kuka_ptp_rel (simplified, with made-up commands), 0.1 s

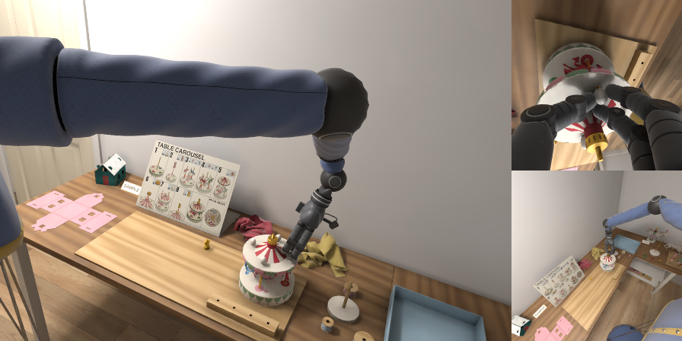R joints 92 35 -126 68 -70 34 -82, 793 -378 939, -36 18 -91, -87 -42 26, 2, tips 0 -12 176, 15 20 179, -15 5 178. Torso joints 898. Base. Camera 16 -803 1645, 71 54 -45, 65 -76 10

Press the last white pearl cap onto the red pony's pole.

GRIP(0.0)
